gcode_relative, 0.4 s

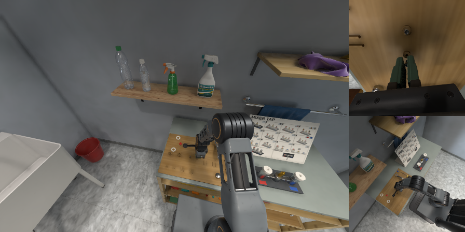R 461 108 51, 0 0 -100, 98 19 0, 7. Base. Camera 21 185 808, 72 16 -68, 21 -98 0

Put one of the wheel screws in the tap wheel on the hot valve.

G91 G1 X-4.9 Y-75.1 Z39.2 A0.1 B0.2 C6.0 S0.0
